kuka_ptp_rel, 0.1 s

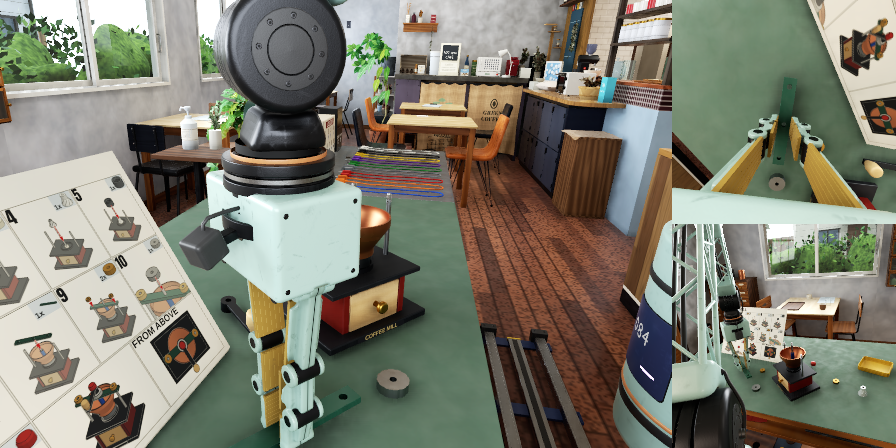R joints -29 40 118 -1 23 -18, 612 321 48, -1 -1 -100, 75 -66 1, 23. Torso joints 145. Camera 503 674 380, 17 -93 -34, -98 -19 2

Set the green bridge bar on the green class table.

PTP_REL {A1 -0.03, A2 0.51, A3 0.04, A4 0.03, A5 -0.54, A6 0.00}
GRIP(0.0)
